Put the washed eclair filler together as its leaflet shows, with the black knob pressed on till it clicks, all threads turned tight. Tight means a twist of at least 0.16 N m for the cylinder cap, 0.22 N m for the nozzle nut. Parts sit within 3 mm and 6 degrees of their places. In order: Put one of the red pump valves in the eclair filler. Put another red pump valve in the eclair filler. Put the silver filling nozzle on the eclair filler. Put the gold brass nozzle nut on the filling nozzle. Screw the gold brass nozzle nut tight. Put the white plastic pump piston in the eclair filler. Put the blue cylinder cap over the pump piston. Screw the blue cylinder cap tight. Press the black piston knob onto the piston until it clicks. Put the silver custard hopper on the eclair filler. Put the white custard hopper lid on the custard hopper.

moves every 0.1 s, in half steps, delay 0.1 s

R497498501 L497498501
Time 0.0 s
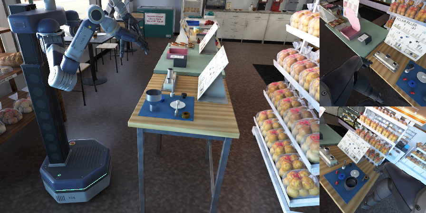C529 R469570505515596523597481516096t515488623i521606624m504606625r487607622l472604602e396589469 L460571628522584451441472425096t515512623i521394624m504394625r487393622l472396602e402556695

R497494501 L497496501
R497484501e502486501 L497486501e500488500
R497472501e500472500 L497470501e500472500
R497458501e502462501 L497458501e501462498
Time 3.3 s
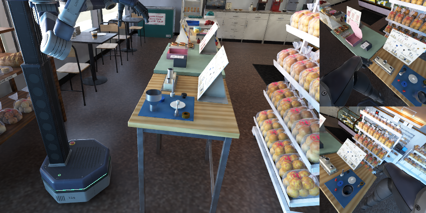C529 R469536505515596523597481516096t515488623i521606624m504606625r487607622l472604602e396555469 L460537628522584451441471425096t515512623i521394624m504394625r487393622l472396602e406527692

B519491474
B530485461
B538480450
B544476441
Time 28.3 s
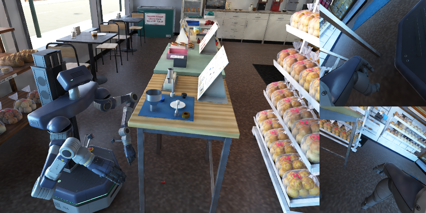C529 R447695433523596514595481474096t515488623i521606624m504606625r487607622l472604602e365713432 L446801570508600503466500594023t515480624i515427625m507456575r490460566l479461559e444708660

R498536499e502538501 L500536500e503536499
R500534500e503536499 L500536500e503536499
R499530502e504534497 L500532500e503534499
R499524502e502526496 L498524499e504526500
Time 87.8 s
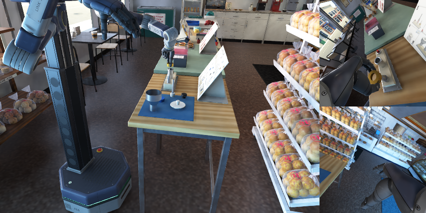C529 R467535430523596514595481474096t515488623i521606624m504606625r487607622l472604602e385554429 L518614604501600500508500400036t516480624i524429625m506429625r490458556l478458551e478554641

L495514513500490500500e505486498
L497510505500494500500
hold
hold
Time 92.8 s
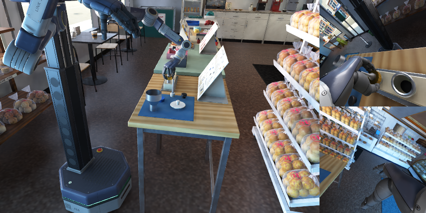C529 R467535430523596514595481474096t515488623i521606624m504606625r487607622l472604602e386555429 L517639607500600500587500550037t514481624i524429625m506429625r490457556l478458550e483546637

L499496502501478498500t500502500i500498500m499498500
L499496502501446498500t501503500i500497500m500497500
L499498502498414499500t501504500i500496500m500496500
L499498502498400499500t501505500i500493500m501492500r500502504l500501504
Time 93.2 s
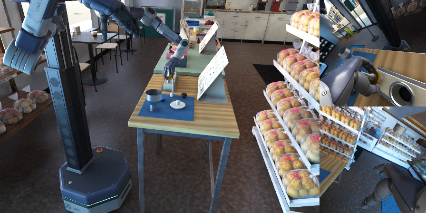C529 R467535430523596514595481474096t515488623i521606624m504606625r487607622l472604602e386555429 L517639608500600501569500572043t514484624i524426625m505426626r490457556l478458550e480546641

L498498499498398499500t500503500r500501504l500501503
L499496497498396499500m501496500r500502507l501502506
L499496497498396499500l500501502
L501498498500398500500r500500504l500500502
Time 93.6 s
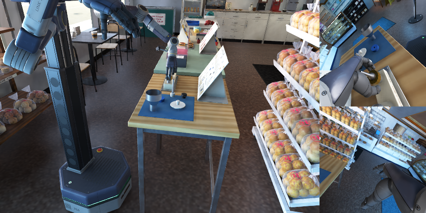C529 R467535431523596514595481474096t515488623i521606624m504606625r487607622l472604602e386555429 L517639608500600500500500600053t515487624i524420625m506419626r490459561l478460555e466543657

L501498498500398500500r500500502l500500502
L498498499499398497500r500500502
L496498498499402497500r500500502
L498496499498422499500r500500502l500500502
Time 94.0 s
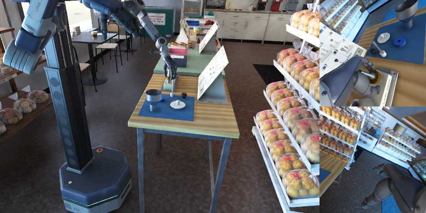C529 R467535431523596514595481474096t515488623i521606624m504606625r487607622l472604602e386555429 L517639607500600500431500572053t515487624i524420625m507419626r490459565l478460557e459533663

L502496501500444500500e537466467
L499500502501456498500l501500501
L496502503503460499500e515500488
L497500501500454500500l501501501e514506489
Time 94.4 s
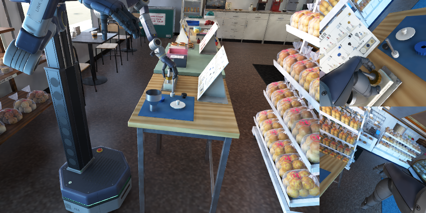C529 R467535430523596514595481474096t515488623i521606624m504606625r487607622l472604602e386555429 L517639607500600499407501537053t515487624i524420625m507419626r490459566l478460559e467525656

L500498500500432500500e504538500
L500498500500410500500e488580514
L496500500502402501500e473626518
L497500501502400501500
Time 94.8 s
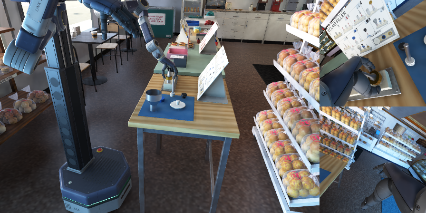C529 R467535430523596514595481474096t515488623i521606624m504606625r487607622l472604602e386554429 L518638607501600499402500483053t515487624i524420625m507419626r490459566l479461560e467533657

L496500503499398502500
L500500500500398500500
L500500500502398501500e534570439
L500500500502398501500e540546435
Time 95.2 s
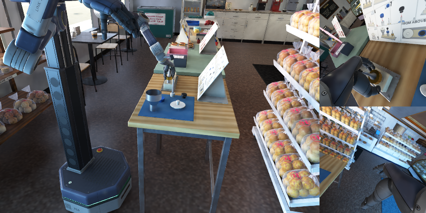C529 R467535431523596514595481474096t515488623i521606624m504606625r487607622l472604602e386555429 L517639607499600499441499420053t515487624i524420625m507419626r490459566l479461560e467556652

L502498501501398498500
L502498501501408498500e524536445
L499500502502446501500
L499500502502482501500
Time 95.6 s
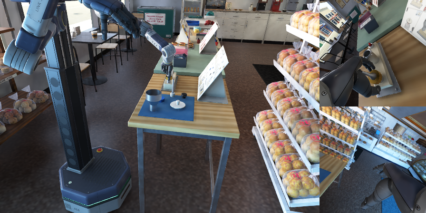C529 R467535430523596514595481474096t515488623i521606624m504606625r487607622l472604602e386555429 L517638607500600500506500400053t515487624i524420625m507419626r490459566l479461560e474565640

hold
hold
hold
hold
L501500503
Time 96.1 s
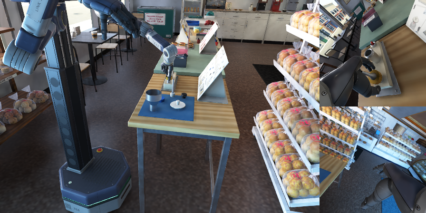C529 R467535430523596514595481474096t515488623i521606624m504606625r487607622l472604602e386555429 L517639607499600500509500400053t515487624i524420625m507419626r490459566l479461560e474566638

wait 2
L499498502t500499500i500501500m500501499
Lt500495500i500505500m500505499
L499498502498502499500m500505500
L497500501498504499500t500495500i500505500m500504500
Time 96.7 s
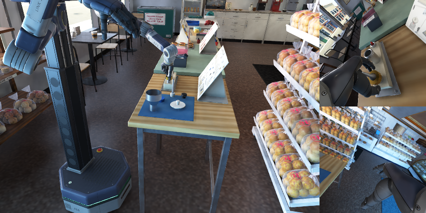C529 R467535430523596514595481474096t515488623i521606624m504606625r487607622l472604602e386555429 L517639607499600500509500400051t515486624i524421625m507420625r490459566l479461560e474566638

L497500501500506500500t500496500i500504500m500504500
L497498501500514500500t500496500i500504500m500505500
L499498502501528498500t500501500i500504500
L499500502501556498500i500499500m500501500e492474529
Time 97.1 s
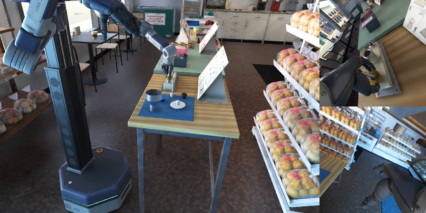C529 R467535430523596514595481474096t515488623i521606624m504606625r487607622l472604602e386555429 L517639607500600500505500400041t515482624i524426625m507425625r490459566l479461560e474565639

L499500502500584500500t500492499i499502500m500502499r500500499l500500499
L497498501500598500500t501482497i499506499m500506498r500500497l500500497e479448554
L497498501498600499500t502477495i499510498m499509497l501500497
L499498502498600499500i499510498m499510497r500500497e467436555
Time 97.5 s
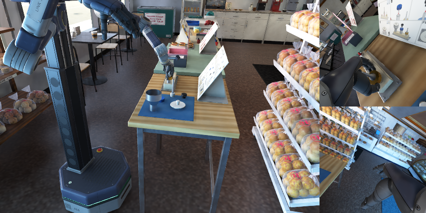C529 R467535430523596514595481474096t515488623i521606624m504606625r487607622l472604602e386555429 L518639607500600500449500414038t515480624i523427625m506427625r490459565l479461559e471558648

L499498502500600500500t501479495i499511498m500511497r500500497l501499497
L499498502500600500500
L499498502498600499500t500479495r500500497e457444541
L499498502498600499500r500500497l500500498
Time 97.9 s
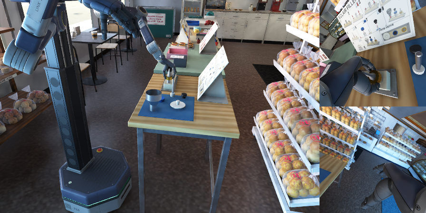C529 R467535430523596514595481474096t515488623i521606624m504606625r487607622l472604602e386555429 L517639607499600500404500472036t516479624i524428625m506428625r490460562l479460555e463544659

L499498502498600499500
L500498500498600499500r500499497l500500498
L500498500498600499500
L500498500498600499500e540466466
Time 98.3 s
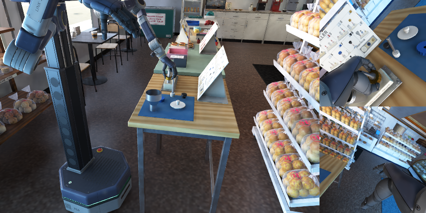C529 R467535431523596514595481474096t515488623i521606624m504606625r487607622l472604602e386555429 L517639607500600500411500546036t516479624i524428625m506428625r490460559l479460553e462530661

L500498500498600499500t500480495r500499498l500499499e531500475
L500498500500600500500e521532486
L500498500500600500500e515558492
Re504500500 L500498500500598500500t500479495r499499499l500499499e515576488
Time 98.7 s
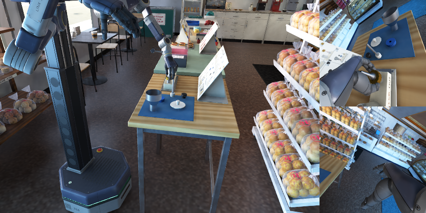C529 R467535430523596514595481474096t515488623i521606624m504606625r487607622l472604602e386554429 L517639607501600500467500595036t515479624i524428625m506428625r490458556l479459552e468529656

L499498502500598500500e529574470
L499500502500598500500
L500500500500600500500e553540433
L500500500502600501500
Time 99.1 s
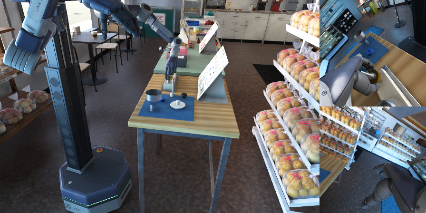C529 R467535430523596514595481474096t515488623i521606624m504606625r487607622l472604602e386555429 L517639607501600499540500591036t514479624i524428625m506427625r490457556l478458551e474542650

L500500500502592501500
L500498500500558500500
hold
hold
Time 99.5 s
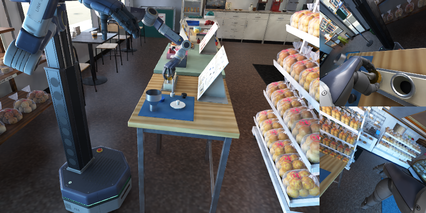C529 R467536430523596514595481474096t515488623i521606624m504606625r487607622l472604602e386555429 L517639607500600500586500550036t514479624i524428625m506427625r490457556l478458551e483546636

hold
Lt501485497i499508498m500509498
L497498501500496500500t500495499i500503499m500503499
L497498501500490500500t500501500i500499500m500499500
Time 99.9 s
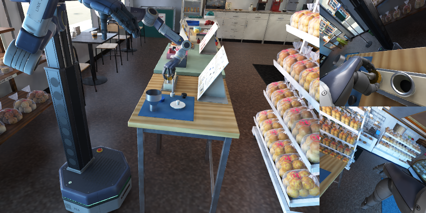C529 R467535431523596514595481474096t515488623i521606624m504606625r487607622l472604602e386555429 L517639607500600500587500550036t514479624i524428625m506427625r490457556l478458551e483546636

L499498502500480500500t500502500i500498500m500498500
L499500502500448500500t501503500i500497500m500497500
L497500501500416500500t501504500i500496500m500496500
L497498501500400500500t501506500i499493500m500494500r500500503l500501504
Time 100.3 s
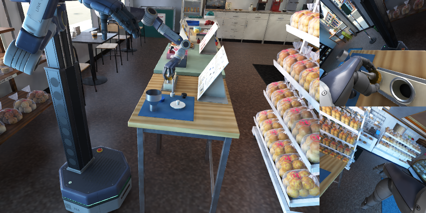C529 R467535430523596514595481474096t515488623i521606624m504606625r487607622l472604602e386555429 L518639608500600500575500566042t514482624i524425625m506425626r490457556l478458551e480546641

L497498501500398500500t500504500i499495500m500496500r500501504l500501503
L498498499498398499500r500502507l501502506
L496498498498398499500t500501500r500501504l500500503
L496498498500400500500r500500504l500499503
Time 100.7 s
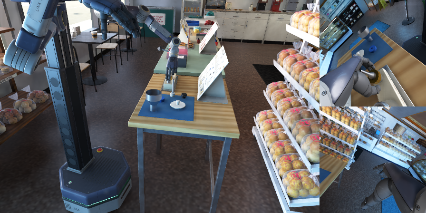C529 R467535431523596514595481474096t515488623i521606624m504606625r487607622l472604602e386555429 L518639608499600500509500600052t515486624i523419625m507420626r490459560l478460554e467543657

L496498498500400500500r500500502l500500502
L498498499499398497500r500500502
L496498498499402497500r500500502
L496498498500422500500r500500502l501500501
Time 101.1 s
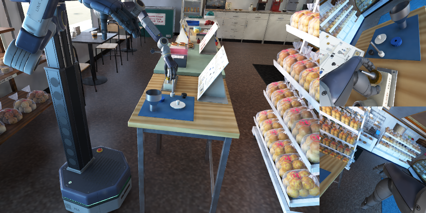C529 R467535431523596514595481474096t515488623i521606624m504606625r487607622l472604602e386555429 L518639608499600500446499584053t515487624i523419625m507420626r490459564l478460558e460533662

L500498500500444500500l501500501e541466465
L500500500501454498500r500501501e521494481
L496502503503454499500l500501501e515502488
L497500501500440500500e510520494
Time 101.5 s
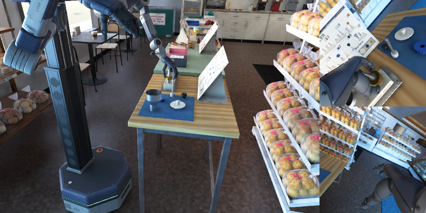C529 R467536430523596514595481474096t515488623i521606624m504606625r487607622l472604602e386555429 L518639607500600499408500540053t515487624i523419625m507420626r490459566l479460559e467525656

L498498499500418500500e496560507
L497500501500404500500e479602519
L496500503502400501500e476632508
L496500503502400501500
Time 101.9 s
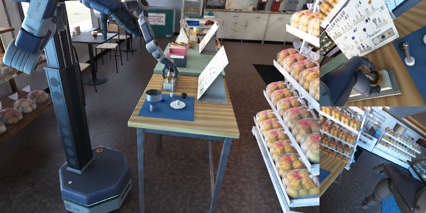C529 R467535430523596514595481474096t515488623i521606624m504606625r487607622l472604602e386555429 L518639607501600499401500483053t515487624i523419625m507419626r490460566l478461560e466537658

L499500502500398500500e526586453
L500500500500398500500
L500500500500398500500e537558436
L500500500502398501500e538542434
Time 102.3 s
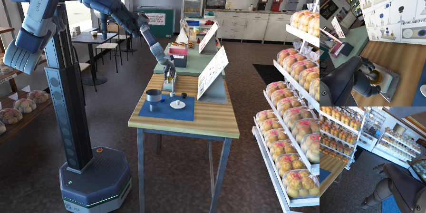C529 R467535430523596514595481474096t515488623i521606624m504606625r487607622l472604602e386555429 L517639608500600499440499420053t515487624i523419625m507419626r490460566l478461560e468558651

L502498501503400499500
L500500500500426500500e519530454
L497500501500466500500
hold
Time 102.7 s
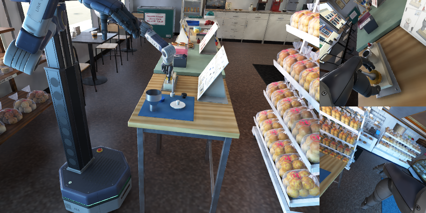C529 R467536430523596514595481474096t515488623i521606624m504606625r487607622l472604602e386555429 L517639607500600499504500400053t515487624i523419625m507420626r490460566l478461560e474566639

hold
Lt500499500i500501500m500501500
Lt500495500i500505500m500505500
L501500503500502500500
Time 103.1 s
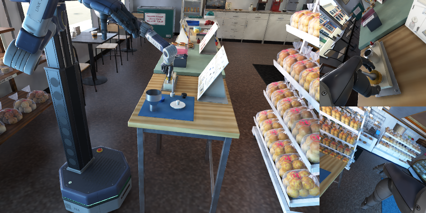C529 R467535430523596514595481474096t515488623i521606624m504606625r487607622l472604602e386555429 L517639607500600500508500400053t515487624i523419625m507420626r490460566l478461560e474566638

L501500503500504500500t500495500i500505500m500505500
L499498502500508500500t500496500i500505500m500505500
L497498501500516500500t500496500i500505500m500505500
L497500501500526500500t500501500i500505500m500506500
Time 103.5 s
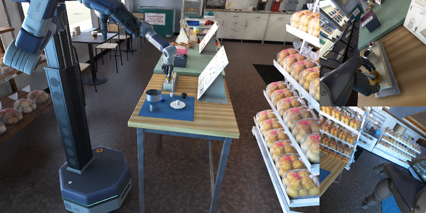C529 R467535430523596514595481474096t515488623i521606624m504606625r487607622l472604602e386555429 L518639607500600500505500400042t515482624i523426625m506426626r490460566l478461560e474566639

L499500502498556499500t500497500i500502500m500502499e492474529
L500500500498584499500t500488498i500505499m500505498r500500498l501499498
L498498499501598498500t501479496i499508498m500508497r500500497e479448554
L497498501501600498500t501478495i499509498m500510497l501499497
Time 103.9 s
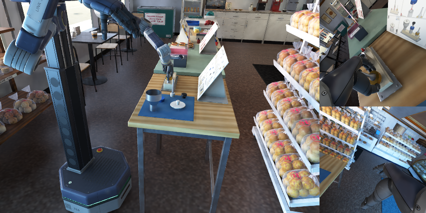C529 R467535430523596514595481474096t515488623i521606624m504606625r487607622l472604602e386555429 L518639608500600500465499406039t515482625i524428626m506428625r490460566l478461559e472561645

L497498501500600500500t501477495i499511498m500512497r500500497e468438553
L499498502500598500500r500500497l501500498e468430549
L499498502498598499500l500500498e457440548
L499498502498600499500r500500497l500500498
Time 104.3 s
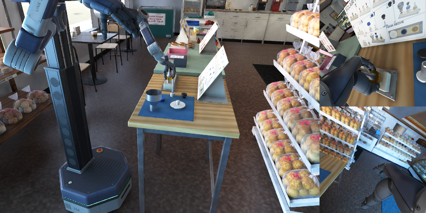C529 R467535430523596514595481474096t515488623i521606624m504606625r487607622l472604602e386555429 L518639607500600501410500456036t516480624i524429626m507428626r490460562l479460556e465547657

L499498502498600499500
L499500502498598499500i498511497m499512496r500499497l500499498
L499500502498598499500
L499498502498600499500
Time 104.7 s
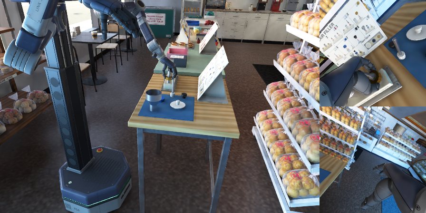C529 R467535431523596514595481474096t515488623i521606624m504606625r487607622l472604602e386555429 L517639607500600500404500529036t516479624i524428626m506428626r490460559l479460554e460534662

L499498502500600500500r500499498l500499498e539470468
L502498501498600499500
L500498500498598499500e521534486
Re504500500 L500498500500598500500t500479494r500499499e514560491
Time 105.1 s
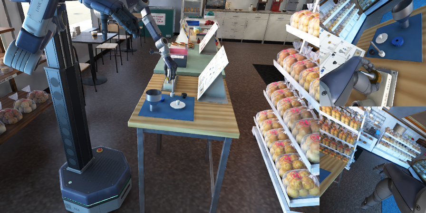C529 R467535430523596514595481474096t515488623i521606624m504606625r487607622l472604602e386555429 L517640607500600500451500587036t516479625i523428625m506428626r490459557l478458552e467527656

L500498500500600500500e517578484
L501498503500600500500e531570466
L499498502502598501500
L500498500502598501500e556536430
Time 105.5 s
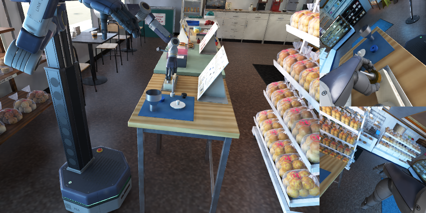C529 R467535431523596514595481474096t515488623i521606624m504606625r487607622l472604602e386555429 L517640607501600499523500597036t516479624i523428625m506428626r490458556l478458551e471541653

L500498500500598500500
L499498502500592500500
L500498500500558500500
L500498500500520500500
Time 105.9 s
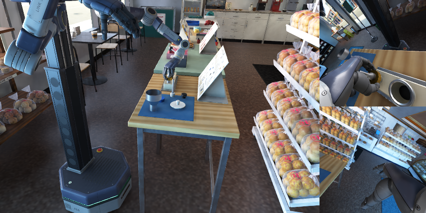C529 R467535430523596514595481474096t515488623i521606624m504606625r487607622l472604602e386555429 L517640608500600500582500557036t515479624i523428625m505428626r490458556l478458551e482546638

Lt499479495m501512496r500499499
hold
Lt499484497i499509498m500509497r500499500
Lt500495499i500503499m499503499r500501500
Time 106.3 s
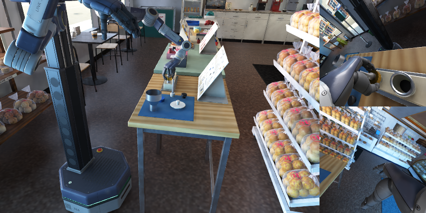C529 R467535431523596514595481474096t515488623i521606624m504606625r487607622l472604602e386555429 L517640608500600499587500550036t514479624i524428625m506428626r490457556l478458551e483546636

L500498500500496500500t501501500i500499500m499500500
L500498500500490500500t501502500i500498500m500498500
L498498499500478500500t501503500i499497500m500497500
L497498501500448500500t500504500i499496500m500496500
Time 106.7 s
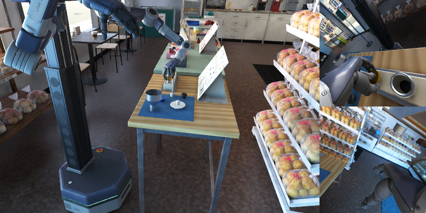C529 R467535430523596514595481474096t515488623i521606624m504606625r487607622l472604602e386555429 L518640607500600500585500553040t515481624i524426625m506426626r490458556l478458551e483546636

L497500501500418500500t500506500i500493500m500494500r500502503l501502502
L496500503500402500500t500504500i500495500r500501506l500501503
L496498503500398500500r500501505l501502506
L497496501498398499500l500500504
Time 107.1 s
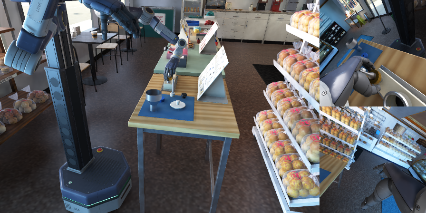C529 R467535430523596514595481474096t515488623i521606624m504606625r487607622l472604602e386555429 L518640607500600500546500589051t515486624i524420625m506420626r490460559l478460553e474545649

L496498498498400499500r500500502
L498498499500400500500r500500502l500500502
L498498499500400500500m501500499
L496498498501398498500r500500502
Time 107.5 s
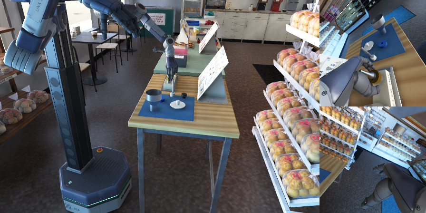C529 R467535431523596514595481474096t515488623i521606624m504606625r487607622l472604602e386555429 L518640608499600500472500596053t515487624i523419625m506419626r490460562l478460557e461540661

L496500498499404497500r500500502l500500501
L496500498498426499500
L498498499500448500500r500500502
L499498502501458498500l501501501e525484477
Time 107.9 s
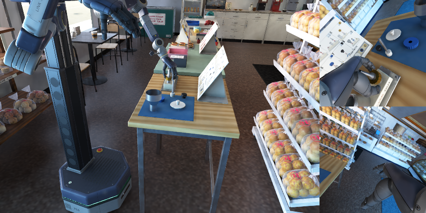C529 R467535430523596514595481474096t515488623i521606624m504606625r487607622l472604602e386555429 L517640607500600499418500557053t515487624i523419625m507419625r490460565l478460559e464528659

L499500502501462498500e512500490
L497500501502460501500e511506492
L500498500500438500500e505530498
L498500499500414500500e488572514
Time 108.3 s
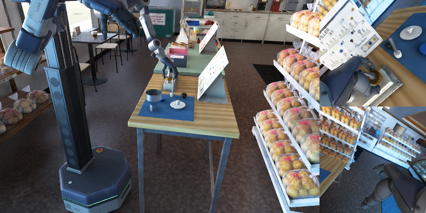C529 R467535431523596514595481474096t515488623i521606624m504606625r487607622l472604602e386555429 L518640607500600500404500529053t515487624i523419625m507419625r490460566l479461560e468526656

L497500501500402500500e473618518
L496500503501400503500e483626498
L496500503501400503500
L499500502502400501500e527582451
